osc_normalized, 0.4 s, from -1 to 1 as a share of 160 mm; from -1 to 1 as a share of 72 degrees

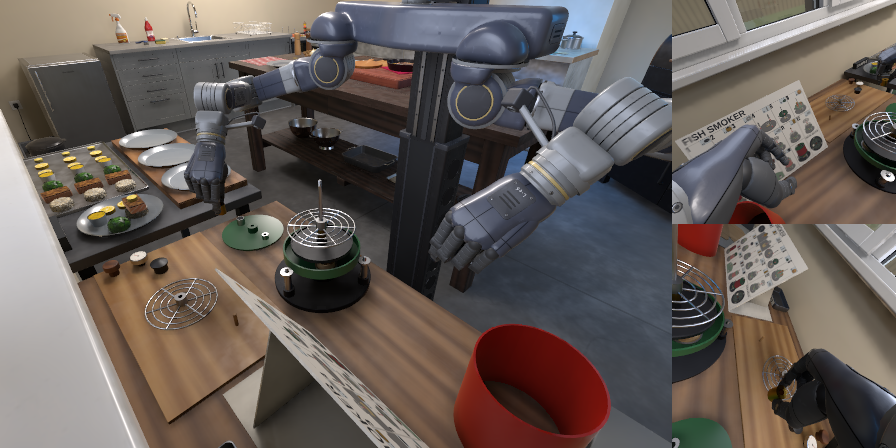R 481 -155 175, 5 -4 -100, 67 75 0, 4, tips 15 33 124, 17 60 126, 7 45 63, -10 43 56, -22 42 51. L 370 350 280, -8 -37 -93, -98 21 0, 9, tips 15 -30 124, 15 -64 126, 6 -44 74, -10 -40 66, -21 -39 60. Base. Camera 741 526 582, -56 -61 -56, -74 67 0

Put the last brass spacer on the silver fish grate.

[-0.288, 0.425, 0.294, -0.006, 0.002, 0.056, 1.00, 0.000, 0.000, 0.000, 0.000, 0.000, 0.000, 0.000, 0.000, 0.000, 0.000, 0.000, 0.000, 0.000, 0.000, 0.000, 0.000, 0.000, 0.000, 0.000, 0.000, 0.000, 0.81, 0.000, 0.000, 0.000, 0.000, 0.000, 0.000, 0.000, 0.000, 0.000, 0.000, 0.000, 0.000, 0.000, 0.000, 0.000, 0.000, 0.000, 0.000]
